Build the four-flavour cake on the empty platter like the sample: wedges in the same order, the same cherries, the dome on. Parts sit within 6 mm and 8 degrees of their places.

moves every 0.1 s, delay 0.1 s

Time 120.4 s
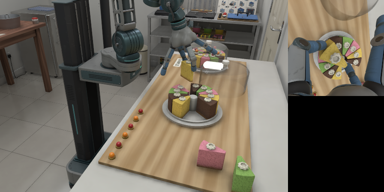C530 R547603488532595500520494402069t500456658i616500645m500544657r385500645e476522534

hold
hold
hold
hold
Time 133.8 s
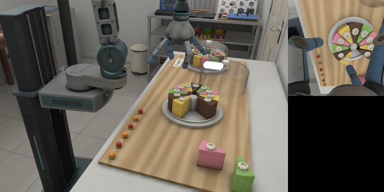C530 R537593476500600500534500406087t500447658i624500638m500553657r376500638e465522482

B512499465
B510499470
B507499476
B505499483
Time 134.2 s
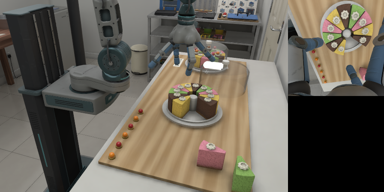C530 R538593465500600500526500403087t500447658i624500638m500553657r376500638e467522477

R500499502 B503499490
hold
R500500501
hold
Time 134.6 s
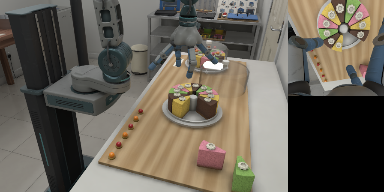C530 R538593463500600500523500403087t500447658i624500638m500553657r376500638e467522476

hold
R501501498 B500500500
R502503490500498500500
R504507478500496500500
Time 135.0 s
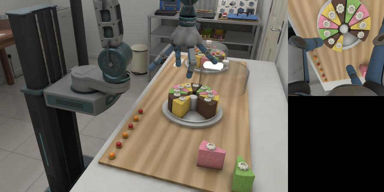C530 R538593462500600500524500403087t500447658i624500638m500553657r376500638e468522476

R507511464500492499500
R509514454499487499500
R510517445499481498500
R512520439498477498500
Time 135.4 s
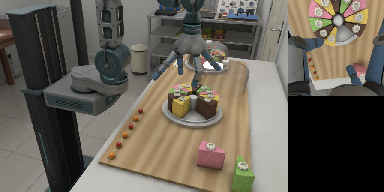C530 R542599443501600500542499409087t500447658i624500638m500553657r376500638e475522468

R512521435498474498500
R513522434497472498500
R512522435497472498500
R512522437497474498500
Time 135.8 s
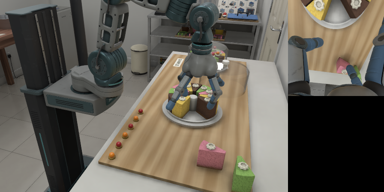C530 R547607420503600499569497428087t500447658i624500638m500553657r376500638e485526454

R511521442497478498500
R510519449498483499500
R508517460498489499500
R506514472498494499500
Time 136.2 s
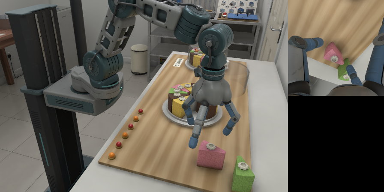C530 R551615397505600498587495451087t500447658i624500638m500553657r376500638e493533440

R503508486
hold
R501500500
hold
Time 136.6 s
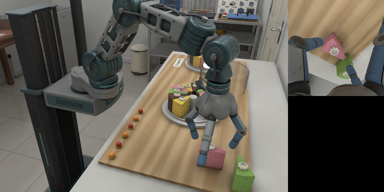C530 R552618392506600497589493454087t500447658i624500638m500553657r376500638e494535438

hold
hold
R500509499
R500519499500501500500
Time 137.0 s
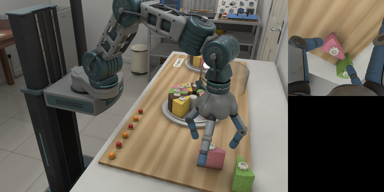C530 R553621392506600496589493454087t500447658i624500638m500553657r376500638e494535438

R501524498
R501520499
R500512500
R500504500
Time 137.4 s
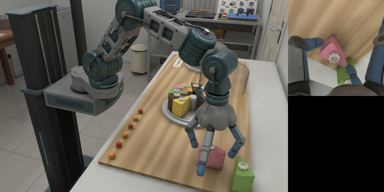C530 R553628391506600496588493453087t500447658i624500638m500553657r376500638e496537436

hold
Rt500505500m500495500
hold
Rt500505500
Rt500505500m500495500
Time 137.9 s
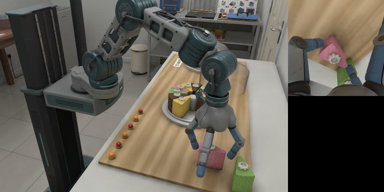C530 R553628391506600496588493453079t500451658i624500638m500550657r376500638e496537436

Rt500505500m500495500
Rt500505500
Rt500501500m500499500
Rt500502499i498500502m500497499r503500503
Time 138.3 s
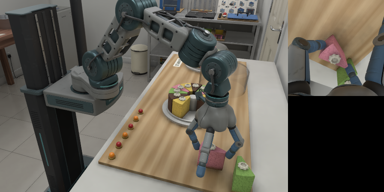C530 R553628391506600496588493453073t500455658i624500638m500547657r376500638e496537436

Rt500503499i497500503m500495499r505500505
Ri496500503r506500505
Ri497500503r503500502
Ri497500502r501500501
Ri495500504r503500502
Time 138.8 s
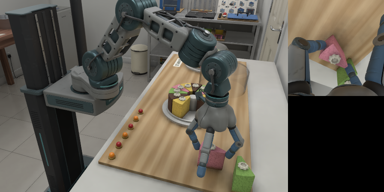C530 R553628391506600496588493453071t500456657i619500642m500546657r381500643e496537436

Ri497500503
R500494501i497500503
R500485502500498500500
R499474505500493500500i501500499
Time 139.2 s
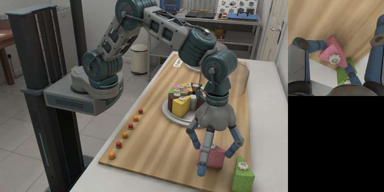C530 R553624392506600496589493455071t500456657i616500645m500546657r385500645e496537437

R499466510500485501500i503500498
R498464519500477501500
R498467528500469502500
R496473535501465502500
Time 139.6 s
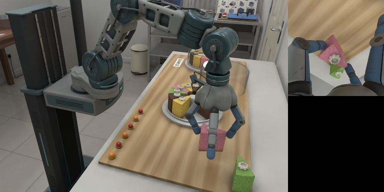C530 R552611399506600498598494484070t500456657i618500643m500545657r385500645e491532442

R496478538501463501500
R496484539501463501500
R496489539501463501500e486493512
R497494540501463501500e487494511
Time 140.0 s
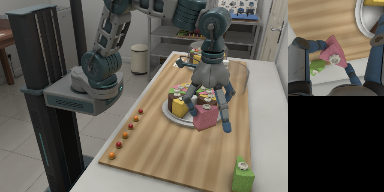C530 R550604415505600501593495536070t500456657i619500643m500545657r385500645e485527449

R496497541501463500500e487494511
R496498543501463500500
R496498545501463500500
R496497544501467500500
